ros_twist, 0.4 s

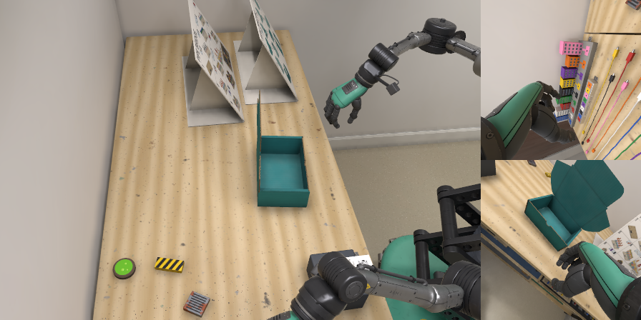R 514 -114 127, -10 -6 -99, 88 46 -11, 28, tips 15 25 124, 21 68 125, 4 68 125, -13 69 122, -28 71 110. L 606 699 243, -10 70 -71, -99 -14 0, 52, tips 15 -1 125, 15 -92 125, 6 -44 75, -10 -41 66, -22 -39 59. Base. Camera 607 916 1001, 14 -67 -73, -97 -23 2

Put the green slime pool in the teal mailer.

right_twist: {linear: {x: 0.000, y: 0.000, z: 0.000}, angular: {x: 0.00, y: 0.00, z: 0.00}}
right_gripper: {position: 0.028}
right_thumb: {thumb_x: 0.000, thumb_y: 0.000, thumb_z: 0.000}
right_index: {index_x: 0.000, index_y: 0.000, index_z: 0.000}
right_middle: {middle_x: 0.000, middle_y: 0.000, middle_z: 0.000}
right_ring: {ring_x: 0.000, ring_y: 0.000, ring_z: 0.000}
right_little: {little_x: 0.000, little_y: 0.000, little_z: 0.000}
left_twist: {linear: {x: 0.000, y: 0.000, z: 0.000}, angular: {x: 0.00, y: 0.00, z: 0.00}}
left_gripper: {position: 0.052}
left_thumb: {thumb_x: 0.000, thumb_y: 0.000, thumb_z: 0.000}
left_index: {index_x: 0.000, index_y: 0.000, index_z: 0.000}
left_middle: {middle_x: 0.000, middle_y: 0.000, middle_z: 0.000}
left_ring: {ring_x: 0.000, ring_y: 0.000, ring_z: 0.000}
left_little: {little_x: 0.000, little_y: 0.000, little_z: 0.000}
cmd_vel: {linear: {x: 0.023, y: -0.008}, angular: {z: -0.051}}
